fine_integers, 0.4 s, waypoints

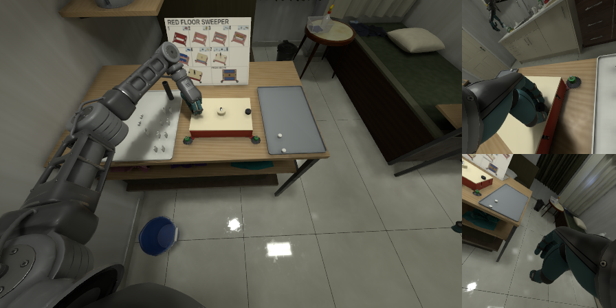R 450 -408 1076, 0 0 -100, 95 30 0, 36, tips 15 21 124, 24 72 126, 6 72 125, -10 41 66. L 583 431 919, 1 0 -100, 24 97 0, 19, tips 16 -30 124, 24 -64 125, 7 -66 125, -10 -43 56. Base. Head 29 61. Camera 216 32 1443, 42 23 -88, 49 -87 0
45021,-40824,107591,-18563,-25323,-38,3589,1506,2145,12408,2396,7239,12570,592,7228,12535,-988,4055,6561,58252,43103,91891,3737,31136,-54,1945,1615,-3032,12379,2431,-6394,12486,658,-6560,12506,-985,-4258,5564,0,0,0,5090,10710

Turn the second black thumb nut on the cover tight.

45094,-40825,107620,-18567,-25327,-52,3695,1465,2066,12433,2398,7233,12572,600,7282,12537,-988,4046,6513,58329,43088,91889,3716,31195,79,2425,1617,-2683,12383,2416,-6716,12487,611,-6861,12509,-984,-4263,5559,1,-2,1,5088,10710
